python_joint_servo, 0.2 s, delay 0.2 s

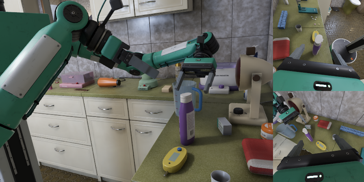R joints 55 22 -42 116 -140 85 27, 630 -25 302, 65 45 -62, 58 -82 1, 110. L joints 60 29 -39 63 -80 98 -78, 703 195 188, -19 -74 -64, -97 25 -1, 95. Torso joints 663. Camera 823 -497 395, -42 86 -28, 91 41 -10
right.servo_j([0.954, 0.383, -0.738, 2.032, -2.446, 1.490, 0.471])
right.gripper.move(0.110)
left.servo_j([1.048, 0.507, -0.676, 1.095, -1.397, 1.717, -1.356])
left.gripper.move(0.095)
torso.move(0.663)

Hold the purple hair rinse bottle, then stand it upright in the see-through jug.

left.servo_j([1.031, 0.495, -0.683, 1.105, -1.406, 1.695, -1.354])
left.gripper.move(0.089)
